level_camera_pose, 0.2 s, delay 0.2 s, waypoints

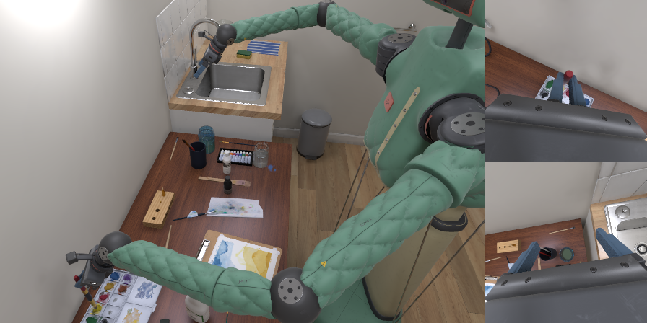R -183 694 1421, -61 79 5, 8 0 100, 109. L -463 939 505, -66 75 -7, -10 0 99, 12. Base. Camera 1130, 2 66 75, 100 -2 0
R454674605439579505508500600109 L384735376434575493490500599012 B500500500

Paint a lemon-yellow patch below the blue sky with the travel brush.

R454673605439579505508500600109 L384735377435575493490500599000
